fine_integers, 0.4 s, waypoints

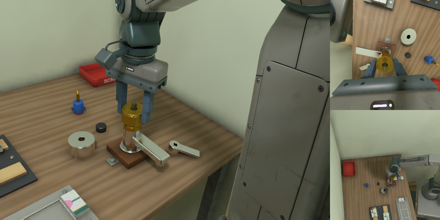R 432 -2 113, 0 0 -100, 82 58 0, 48. Camera -28 205 452, 72 -44 -54, -45 -88 12
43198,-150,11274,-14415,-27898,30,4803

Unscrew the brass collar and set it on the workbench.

43205,-108,11496,-5317,-31025,-53,3787
